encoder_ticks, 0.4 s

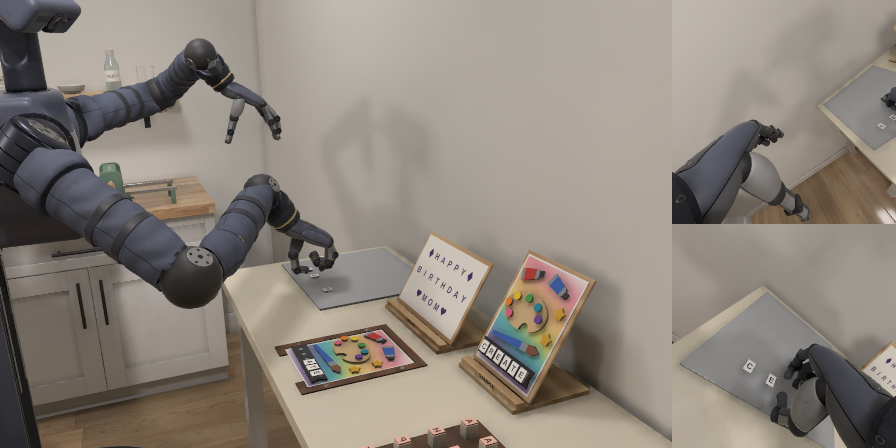R joints 50 34 -60 107 28 -82 57, 559 -118 20, 0 -1 -100, 100 5 0, 10, tips 17 29 106, 17 65 108, 6 43 74, -10 40 66, -21 39 59. L joints 98 49 -71 120 72 -96 67, 498 168 280, 0 0 -100, -100 0 0, 96, tips 15 12 123, 21 -106 124, 4 -106 125, -13 -107 122, -28 -104 102. Torso joints 633. Camera 254 -1282 495, 28 91 -29, 95 -30 -4
2614,2435,1361,3267,2372,1110,2694,10,17,29,106,17,65,108,6,43,74,-10,40,66,-21,39,59,3160,2600,1239,3412,2863,955,2812,96,15,12,123,21,-106,124,4,-106,125,-13,-107,122,-28,-104,102,633

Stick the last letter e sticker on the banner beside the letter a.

2606,2399,1346,3228,2343,1126,2699,10,18,29,106,18,65,107,6,43,74,-10,40,66,-22,39,59,3159,2601,1239,3412,2864,955,2812,96,15,12,123,21,-106,124,4,-106,125,-13,-107,122,-28,-104,102,633
